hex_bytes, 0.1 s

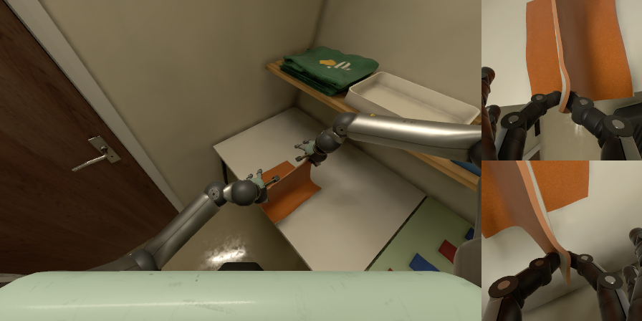R 324 622 487, 11 91 40, -45 -31 84, 0, tips 0 -10 144, 23 78 145, 0 7 148, -23 78 145. L 93 625 322, 37 81 46, 40 31 -86, 0, tips 0 10 145, 23 -78 145, 0 -6 147, -23 -78 145. Base. Head 0 53. Camera 1544, 0 80 61, 100 0 0

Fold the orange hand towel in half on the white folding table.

8288468568207CB7B9FFF8008008008008008008008008008008008007C97B78447FC8127C5FFA800800800800800800800800800800800800800800800800800
